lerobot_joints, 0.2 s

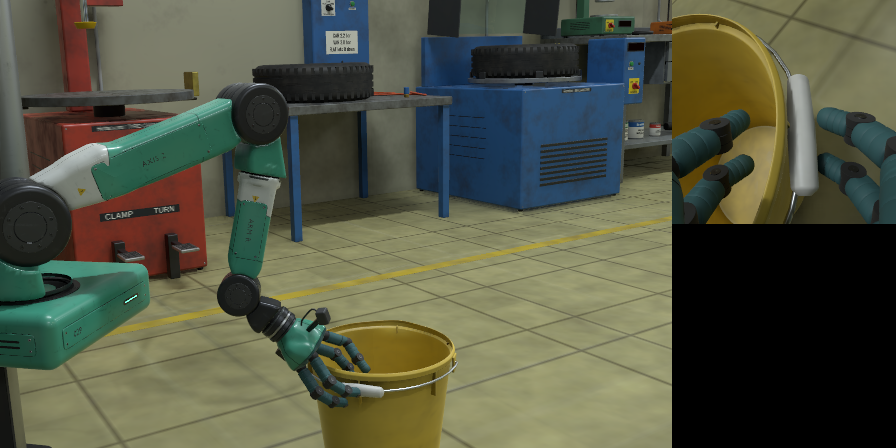R joints -45 65 129 29 -60 122, 477 272 243, 73 14 -67, -8 -95 -29, 45, tips 18 -30 147, 18 31 147, -18 31 147, -18 -31 147. Torso joints 291. Camera 761 -955 794, -24 95 -21, 97 23 -3
{"j1.pos": -45.4, "j2.pos": 65.0, "j3.pos": 129.2, "j4.pos": 29.0, "j5.pos": -60.3, "j6.pos": 122.2, "grip.pos": 36, "thumb_x.pos": 18.4, "thumb_y.pos": -30.4, "thumb_z.pos": 146.5, "index_x.pos": 18.4, "index_y.pos": 30.6, "index_z.pos": 146.7, "middle_x.pos": -18.4, "middle_y.pos": 30.6, "middle_z.pos": 146.7, "ring_x.pos": -18.4, "ring_y.pos": -30.6, "ring_z.pos": 146.7, "t1.pos": 291.4}

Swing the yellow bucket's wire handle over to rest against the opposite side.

{"j1.pos": -45.5, "j2.pos": 62.9, "j3.pos": 130.1, "j4.pos": 29.4, "j5.pos": -59.2, "j6.pos": 121.6, "grip.pos": 36, "thumb_x.pos": 18.4, "thumb_y.pos": -30.3, "thumb_z.pos": 146.5, "index_x.pos": 18.4, "index_y.pos": 30.9, "index_z.pos": 146.9, "middle_x.pos": -18.4, "middle_y.pos": 30.9, "middle_z.pos": 146.9, "ring_x.pos": -18.4, "ring_y.pos": -30.9, "ring_z.pos": 146.9, "t1.pos": 291.5}
